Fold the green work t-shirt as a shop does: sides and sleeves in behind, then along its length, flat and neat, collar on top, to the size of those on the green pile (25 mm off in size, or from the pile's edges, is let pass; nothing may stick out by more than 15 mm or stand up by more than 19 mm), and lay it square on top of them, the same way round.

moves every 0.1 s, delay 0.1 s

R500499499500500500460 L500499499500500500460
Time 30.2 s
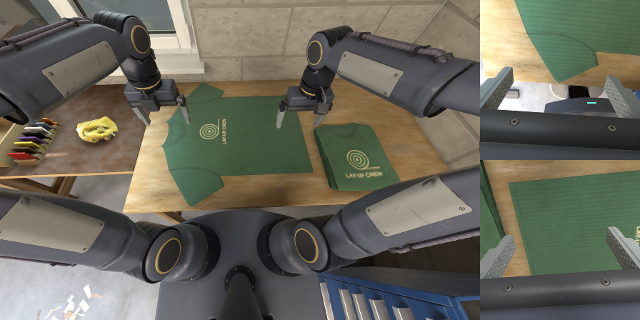C561 R546609343500600500400500496110e575532272 L446602339500600500600500504110e422532266 E498561

R502502500500498500460 L499502500500502500460
R504506501500495500460 L497507501500506500460
R506510502500492500460 L495511501500508500460
R507511503500490500466 L493513502500509500471
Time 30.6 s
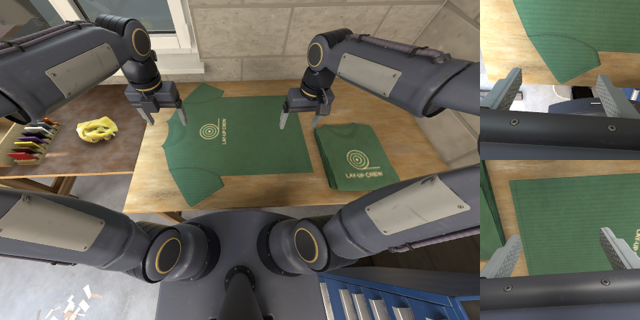C561 R547610343500600500400500493094e576533273 L446603340500600500600500500089e422532266 E498561

R508512503500489500500 L493514503500511500500
R508514504501488500500 L492516503500512500500
R509515504501487500500 L492517503501513500500
R510516504500486500500 L491518503501514500500
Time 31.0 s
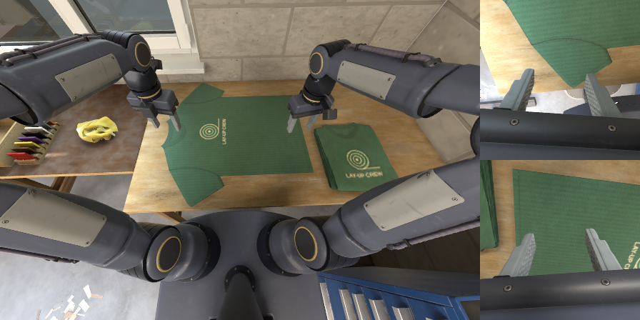C561 R550617345500600500404500474060e576533275 L442611341500600500598500481060e422532268 E498561

R510517505500486500500 L491519503500514500500
R511517505500485500500 L490520504500514500500
R511517505500484500500 L490520505500516500500
R511518506501484500500 L490521504500516500500
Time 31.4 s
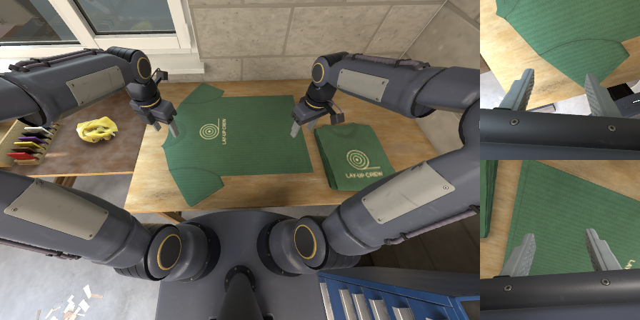C561 R555625347500600500412500453060e576534279 L438620344500600500592500460060e422533271 E498561

R512520506501484500500 L490522504501516500500
R512520505500484500500 L490522504501517500500
R512519505500484500500 L489522505500517500500
R512519506500483500500 L489522505500517500500
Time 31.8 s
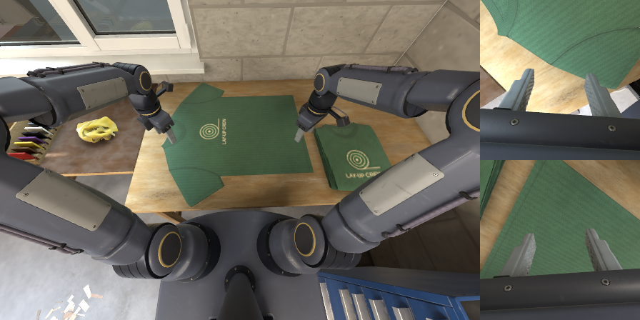C561 R560634350500600500426500432060e578536284 L434630346500600500578500438060e420535276 E498561

R511519506500483500500 L490522505501516500500
R512520506501483500500 L490523504501517501500
R512519506501484499500 L489522504500517501500
R512519506500484499500 L489521504500516500500
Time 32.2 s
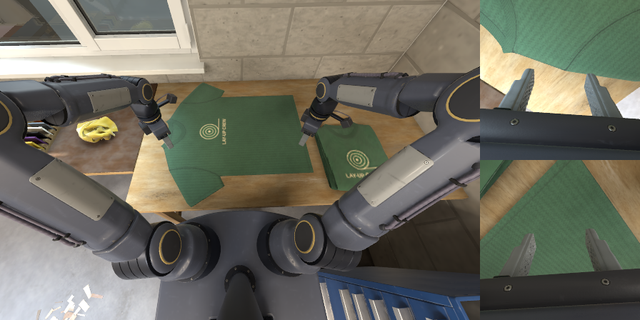C561 R565641353499600500444500417060e580539289 L430639348500600500563500422060e419538282 E498561

R511518506500484500500 L490520505500515500500
R511518505501484500500 L490521504500515500500
R510517504501485500500 L490520504500515500500
R510517505500486500500 L491519504501515500500
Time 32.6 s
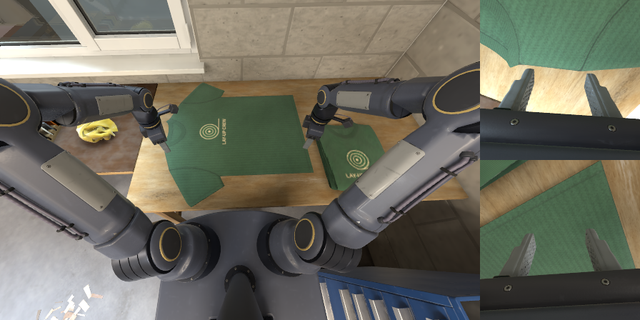C561 R570650356500600500465500406060e583543295 L425648350500600500542500409060e416542289 E498561

R510516505500487500500 L492518504501514500500
R509515504500487500500 L492517503500513500500
R509513504500488500500 L492515503500512500500
R508512504501489500500 L492514503500511500500
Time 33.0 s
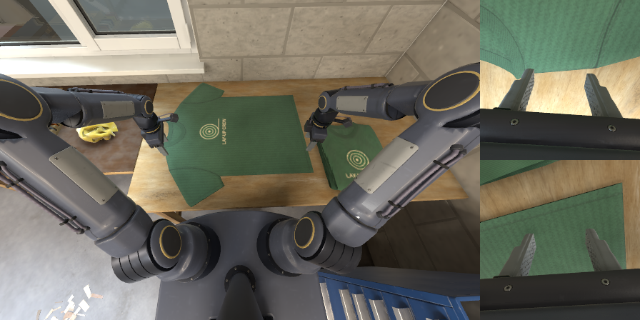C561 R574658358500600499488499401060e586548300 L421657352500600500519500402060e413546294 E498561

R507511503501490500500 L494513502501510500500
R506510502500491500500 L495511502501508500500
R504506501500494500500 L496507501500505500500
R502502500 L498503500500502500500
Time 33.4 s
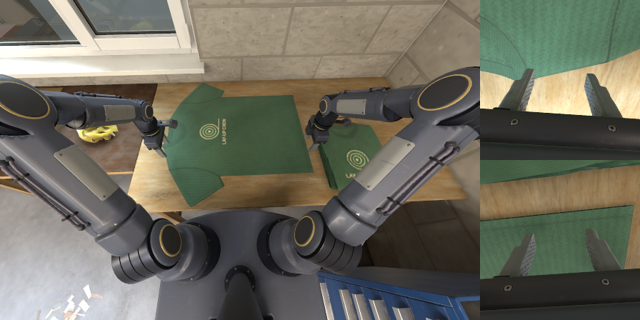C561 R577663360500600500503500400060e588551303 L418663354500600500505500400060e411550297 E498561

hold
hold
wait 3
R499499499 L500498499
hold
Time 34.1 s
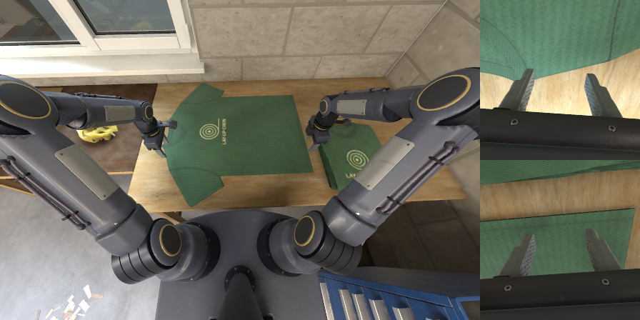C561 R578664360500600500504500400060e589552303 L418664354500600500504500400060e410550298 E498561

R500499499
hold
R500499499
R500500499 L500501499
R499506498 L501507498
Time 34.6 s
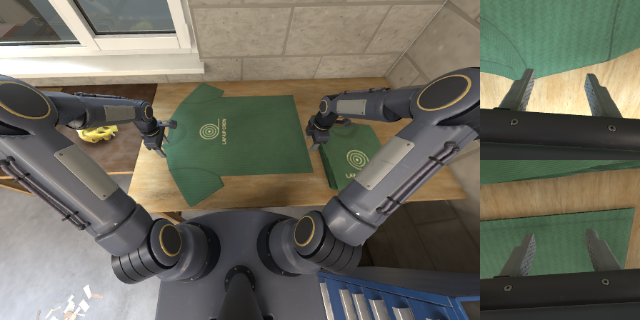C561 R578663360500600500504500400060e588552303 L418663354500600500504500400060e410550298 E498561

R498513497 L501513498
R498517498 L501516498
R499518498 L501517498
R499516498 L500516498
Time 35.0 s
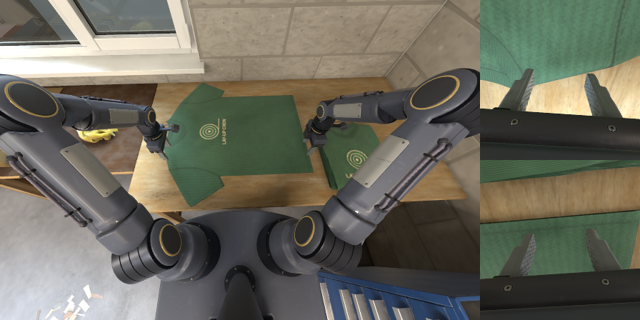C561 R577668360500600500504500400060e589554305 L418668354500600500504500400060e410552300 E498561

R499513498 L500514498
R499509499 L500510498
R500508499 L501508499
R500505499 L500505499
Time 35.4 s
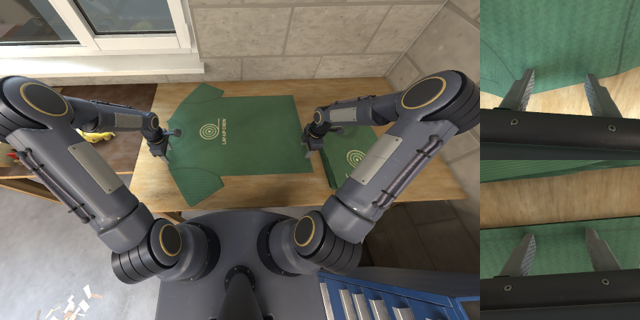C561 R577675359500600500504500400060e589557309 L418675353500600500504500400060e410555304 E498561

R501504499 L500503500
R500502499 L500502499
R500501499 L500502499
R500501499
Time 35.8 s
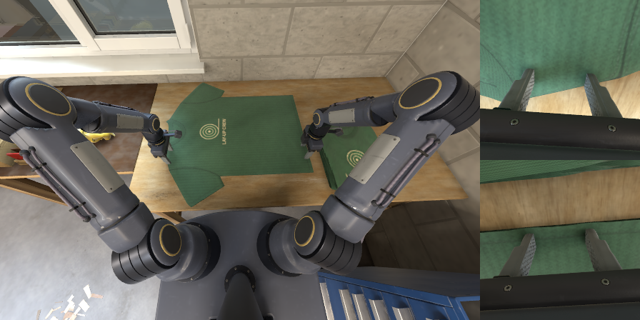C561 R577677359500600500504500400060e589558310 L418677353500600500504500400060e410556305 E498561

hold
hold
R500501499500500500497 L500501499500500500497
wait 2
L500502499
R500501499500500500497 L500502499500500500497
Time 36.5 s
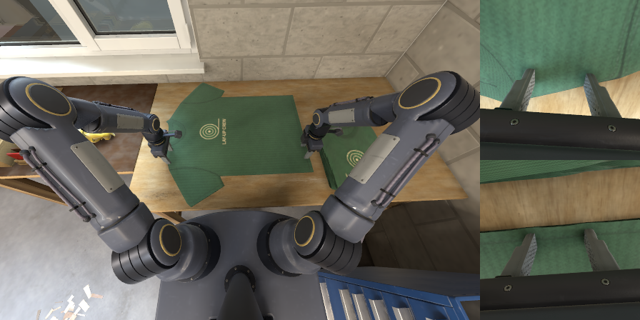C561 R577677359500600500504500400057e589558310 L418677353500600500504500400059e409556305 E498561

L500501499500500500497
R500501499500500500497 L500501499500500500497
L500502499500500501497
R500501499500500500497 L500502498500500501497
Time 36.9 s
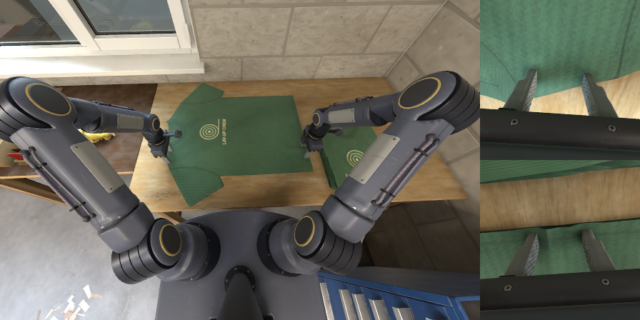C561 R577677359500600500504500400052e589558310 L418677353500600501504501400052e409556305 E498561

L500501498499500500497
R500501499500500500497 L500502498499500500497
L500502499500500500497
R500501499500500500497 L500501498500500500497
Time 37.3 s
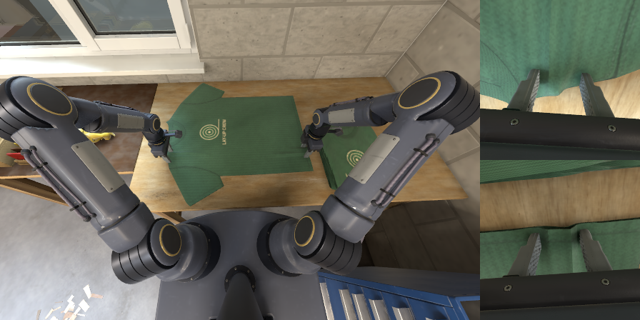C561 R577677359500600500504500400047e589558310 L419677353500600500504500400047e410557305 E498561

hold
R500501499500500500497 L500502498500500500497
hold
R500501499500500500497 L500501498499501500497
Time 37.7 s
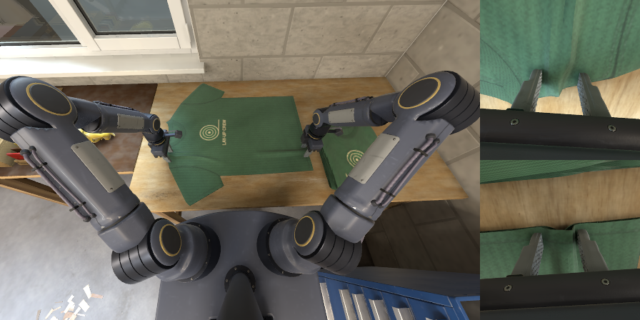C561 R577677359500600500504500400041e589558310 L419677353500600501504501400043e410556305 E498561

hold
R500501499500500500497 L499502499500500500497
hold
R500501499500500500497 L500501498500500500497
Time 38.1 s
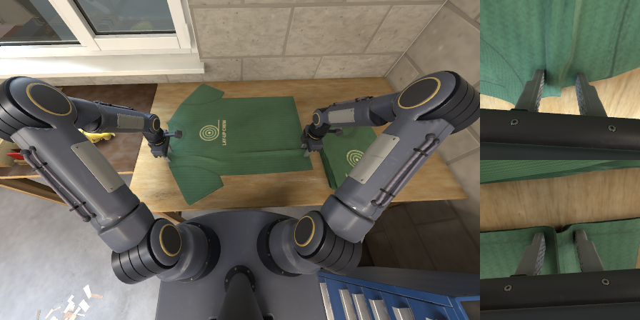C561 R577677359500600500504500400036e589558310 L418677353500600501504501400037e410557305 E498561

hold
R500501499500500500497 L500502498500500500497
hold
R500501499500500500497 L500501498499500500497
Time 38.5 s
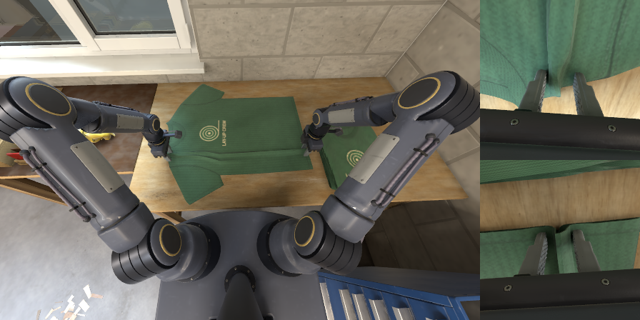C561 R577677359500600500504500400031e589558310 L419677353500600501504501400032e410556305 E498561

hold
R500501499500500500497 L500502499500500500497
hold
R500501499500500500497 L499501498500500501497
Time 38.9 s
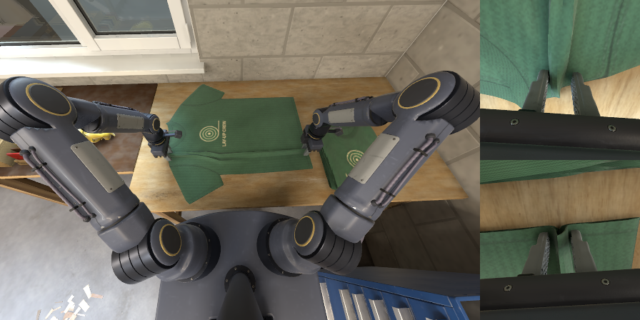C561 R577677359500600500504500400025e589558310 L419677353500600501504501400027e410557305 E498561

hold
R500501499500500501497 L500502499499500500497
hold
R500501499500500500497 L500501498500500500497
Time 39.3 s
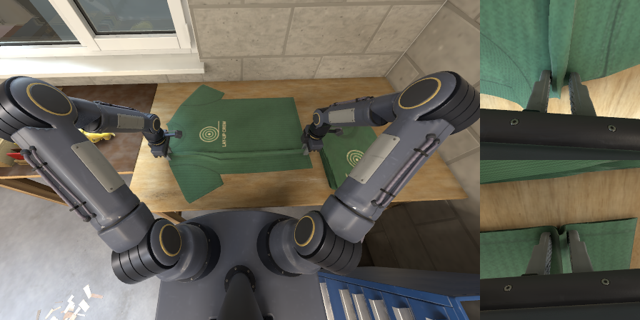C561 R577677359500600500504500400020e589558310 L418677353500600500504500400021e410556305 E498561

hold
R500501498500500500497 L500502498500500500497
hold
R500501499500500500497 L499502498499500500497
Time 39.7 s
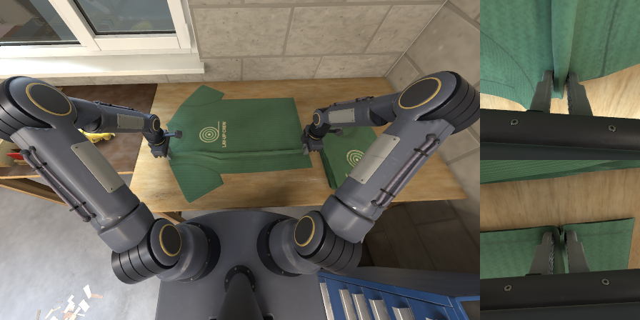C561 R577677359500600500504500400015e589558310 L419677353500600501504501400016e410556305 E498561

hold
R500501499500500500497 L500502498500500500497
hold
R500501498500500500497 L500502498499500500497
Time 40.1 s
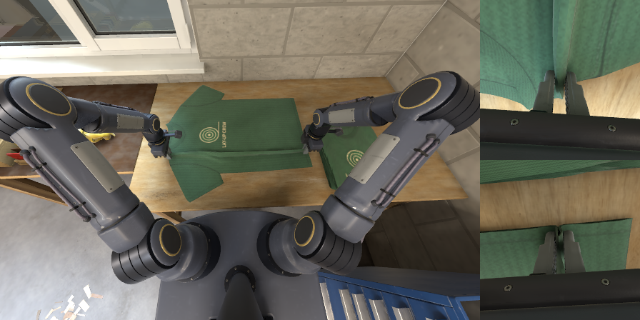C561 R577677359500600500504500400009e589558310 L419677353500600501504501400012e410556305 E498561

hold
L499502498500500500497
hold
hold
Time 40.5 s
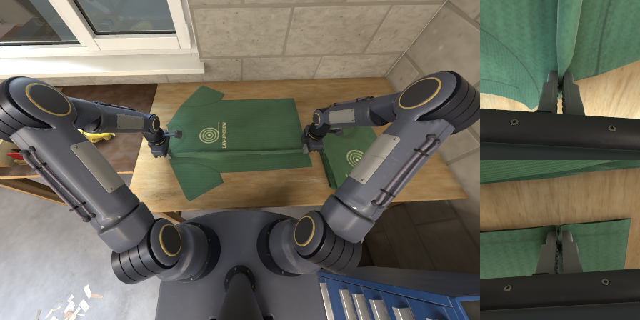C561 R577677359500600500504500400005e589558310 L418677353500600501504501400005e409556305 E498561

hold
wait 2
R500501499500500500490 L500502498499500501490
hold
hold
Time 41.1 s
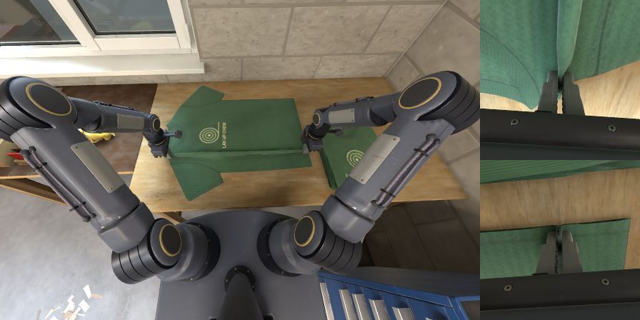C561 R577677359500600501504501400005e589558310 L419677353500600501504501400005e410556305 E498561

hold
hold
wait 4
R500497499 L499497498
R500493499 L499493498
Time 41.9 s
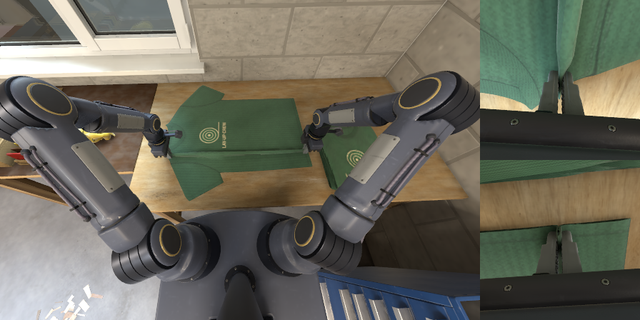C561 R577677359500600501504501400004e589558310 L419677353500600500504500400004e410556305 E498561

R500490499 L500490499
R500487499 L500487500
R500486500 L499486500
R500485501 L499485500
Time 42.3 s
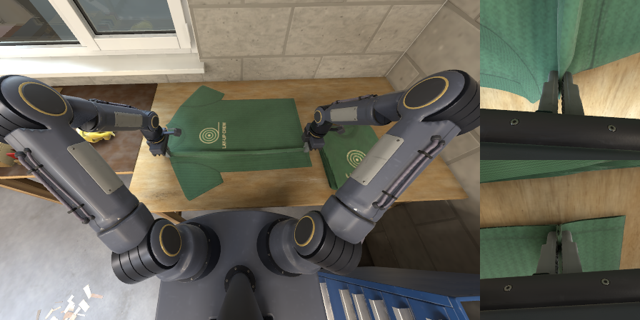C561 R577674359500600500504500400004e589556307 L418674353500600500504500400004e410554303 E498561

R500484501 L499484501
R500483501 L500483501
R501482501 L500482501
R501481501 L500481502
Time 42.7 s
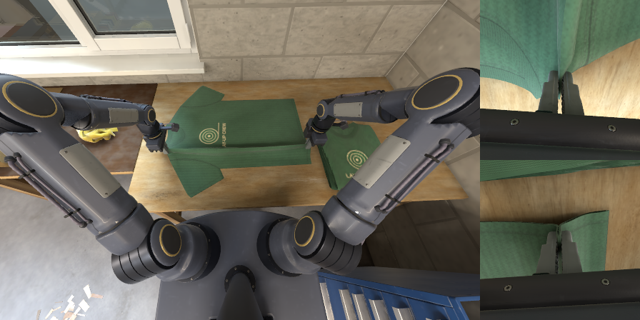C561 R577667360500600500504500400004e588553304 L418667354500600500504500400004e410551299 E498561

R500480502 L499480502
R500480503 L499480502
R500479504 L499479503
R500478503 L500478504
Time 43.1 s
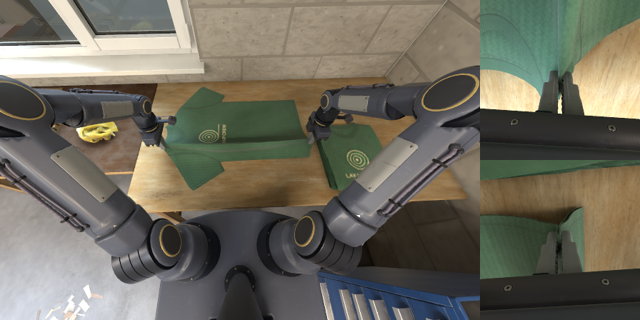C561 R577658361500600500504500400004e588550301 L418658355500600500504500400004e411548295 E498561

R500478504 L500478504
R500478505 L500478504
R500478505 L499478505
R500477505 L499477506
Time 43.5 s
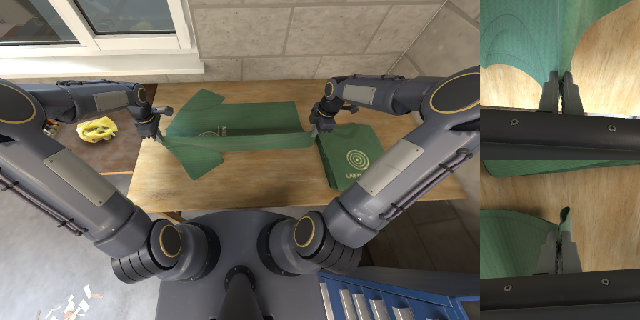C561 R577649363500600500504500400004e587547298 L418649357500600500504500400004e412545292 E498561

R500477505 L499477506
R500478506 L500478506
R500478507 L500478506
R500478507 L500478507
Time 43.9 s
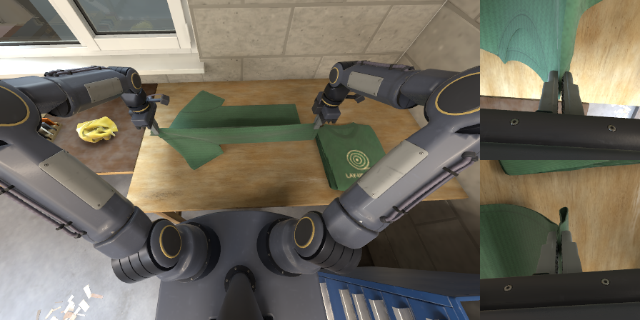C561 R577638366500600500504500400004e585545296 L418638360500600500504500400004e413544290 E498561

R500478508 L499478508
R499478509 L499479508
R499480509 L499480509
R500482508 L499481509
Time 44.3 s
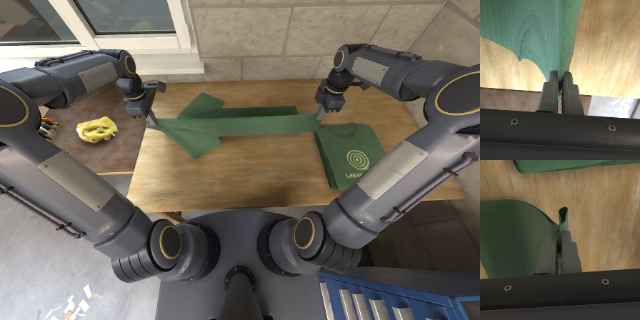C561 R577630370500600500504500400004e584545296 L418630363500600500504500400004e414543290 E498561

R500484508 L500483509
R500484509 L500484509
R500486510 L499487509
R500488510 L499488510
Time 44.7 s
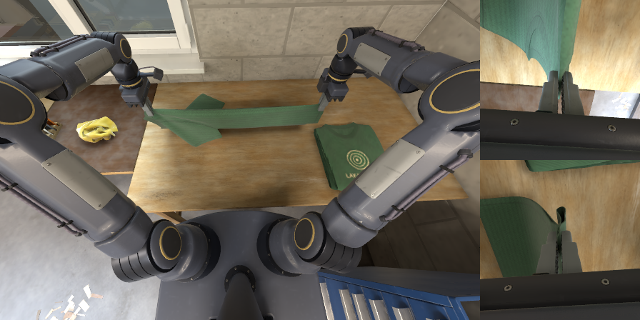C561 R577622374500600500504500400004e583545298 L418622368500600500504500400004e415544292 E498561

R500489510 L500489511
R499490510 L500490511
R499491510 L499491510
R500492509 L499492509
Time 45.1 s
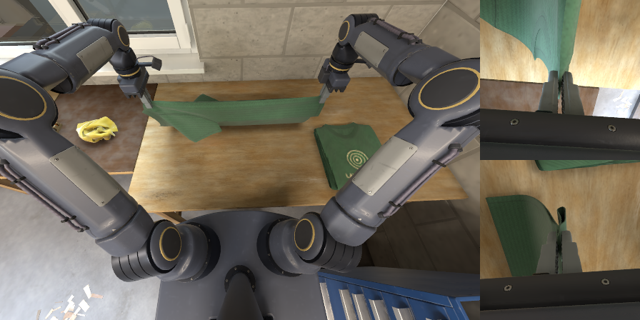C561 R576617379500600500504500400004e582547301 L417617373500600500504500400004e416546296 E498561

R500493508 L499493508
R500495507 L500495506
R500497504 L500497503
hold
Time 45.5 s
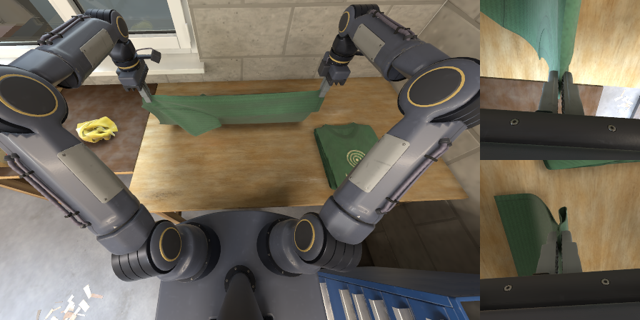C561 R576614383500600500504500400004e581549305 L417614377500600500504500400004e416547299 E498561

hold
hold
hold
hold
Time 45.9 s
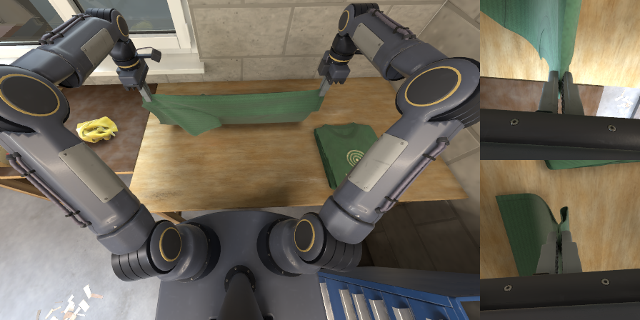C561 R576614384500600500504500400004e581549305 L417614377500600500504500400004e417548299 E498561

hold
hold
hold
hold
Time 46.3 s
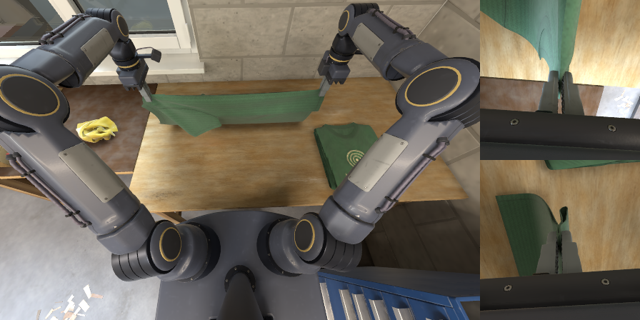C561 R576614384500600500504500400004e581549305 L417614377500600500504500400004e417548299 E498561

hold
hold
hold
hold
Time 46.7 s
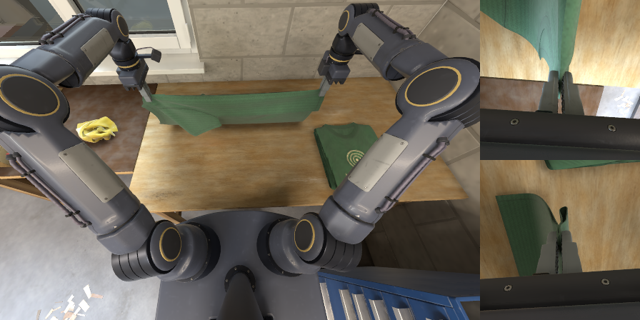C561 R576614384500600500504500400004e581549305 L417614377500600500504500400004e417548299 E498561

hold
hold
hold
hold
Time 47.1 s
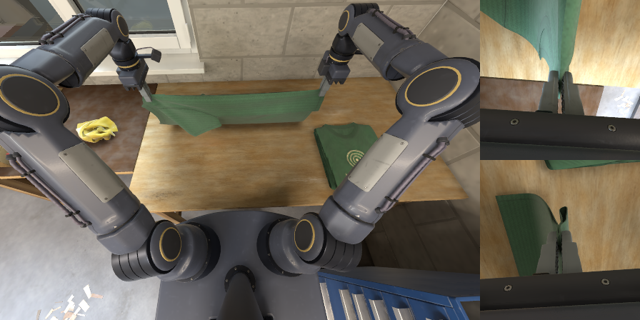C561 R576614384500600500504500400004e581549305 L417614377500600500504500400004e417548299 E498561

hold
R501503497 L499502497
R501507494 L499506495501500500500
R501509493501500500500 L499509493
R501509493 L499509493501500500500
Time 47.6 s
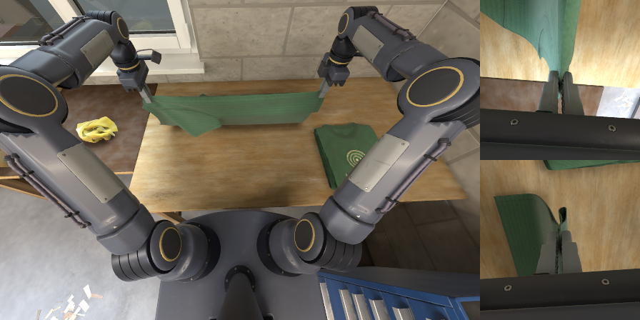C561 R576616383500600500504500400004e581549304 L417616377500600500504500400004e416547298 E498561

R501510492502501500500 L499510492502500500500
R501510491 L500510491
R501509490502500500500 L500510490502500500500
R501511489 L500511489
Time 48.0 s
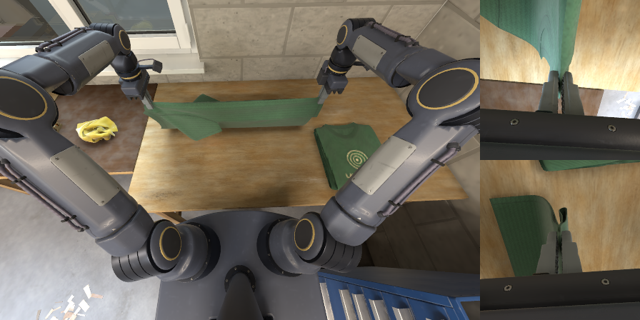C561 R577620380500600502503502400004e583547301 L417620374500600502504502400004e415546295 E498561

R501511488502500500500 L500511488502500500500
R501512488502500500500 L500512488
R501512486502500500500 L500512486502500500500
R501512486502500500500 L500512485502500500500
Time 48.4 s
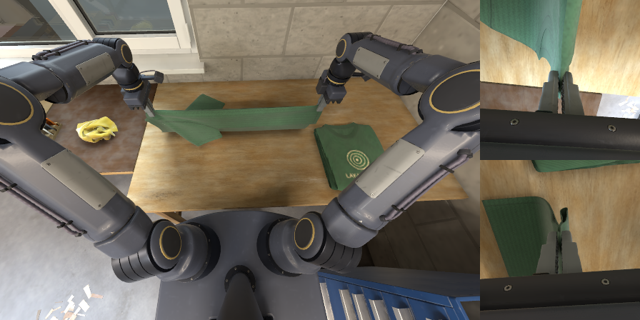C561 R577625376500600505504505400004e584545297 L417625370500600505504505400004e414544291 E498561

R501512485502500500500 L500511485502500500500
R501513485503500500500 L500513485502500500500
R501513484503500500500 L500513484503500500500
R501512483502500500500 L501513483503500500500
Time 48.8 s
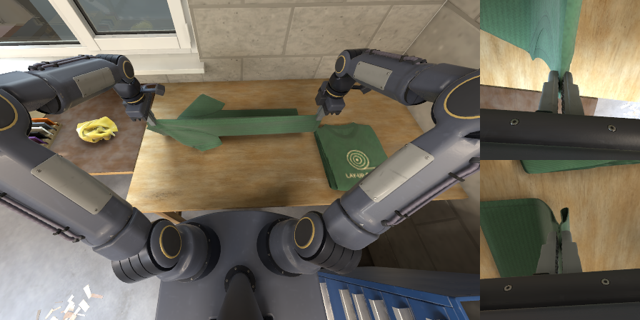C561 R577632369500600509504509400004e585543292 L417632363500600508504508400004e413542286 E498561

R501513483503500500500 L501513483503500500500
R501513484503500500500 L500513483503500500500
R501513483503500500500 L500513483503500500500
R501513482503500500500 L501514483503500501500
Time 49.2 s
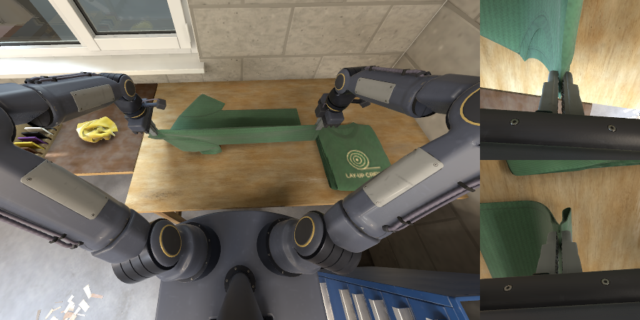C561 R577638362500599512504512401004e585541287 L417638356500599513504513401004e413540281 E498561

R501514483503500500500 L501514483503500501500
R501515483503500500500 L500514482503500500500
R501514483503500500500 L500514483503500500500
R500514483504500500500 L500515484503500500500
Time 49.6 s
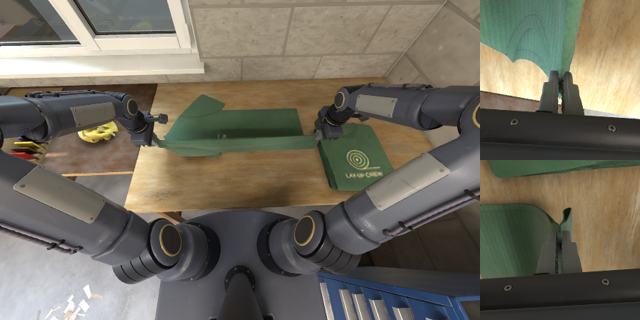C561 R578644356499599516504516401004e585539283 L418644350499599517503517401004e413538277 E498561

R501515484504500500500 L501515484503500500500
R501515484503500500500 L500515484503500500500
R501514484503500500500 L500514484504500500500
R501514484504500500500 L500514484504500500500
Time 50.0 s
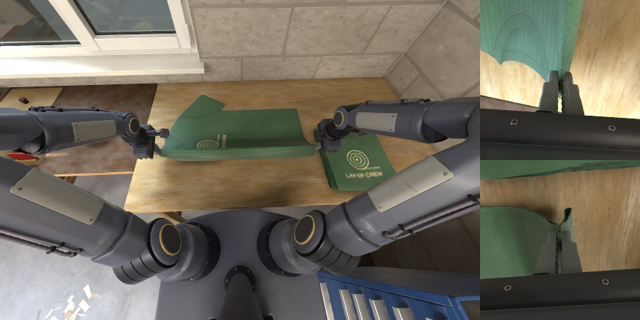C561 R578651348499598522504522402004e586539280 L418651342499598521503522402004e413538275 E498561

R501514485504500500500 L500514485503500501500
R501514485504500500500 L501514485503500501500
R501514485503500500500 L501514485504500500500
R501513485503500500500 L500513484504499500500
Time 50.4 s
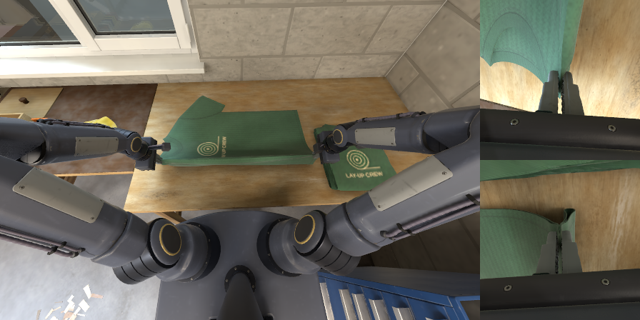C561 R578658342499596527504527404004e586538280 L418658336499596527503527404004e413537275 E498561

R501513485504500500500 L500513485504500500500
R501512486504500500500 L501512486503500500500
R501511487503500500500 L501512486503500500500
R500510487503500500500 L501510487503500500500
